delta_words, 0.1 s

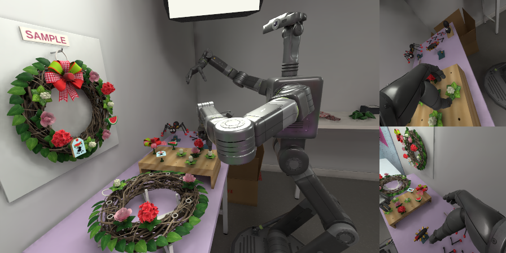R 47 27 1246, 7 88 -48, -99 0 -14, 96, tips 15 -12 123, 21 106 124, 4 106 125, -13 107 122, -28 104 102. L 76 332 814, 0 100 0, -4 0 -100, 55, tips 15 -12 124, 24 -82 125, 6 -82 125, -10 -40 66, -21 -39 59. Base. Camera 404, -2 27 96, 100 7 0

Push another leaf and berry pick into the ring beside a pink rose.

R right 0 L left 1 down 2 away 1 close 7t500495500i500505500m500505500r500500500l500500500 B500500500
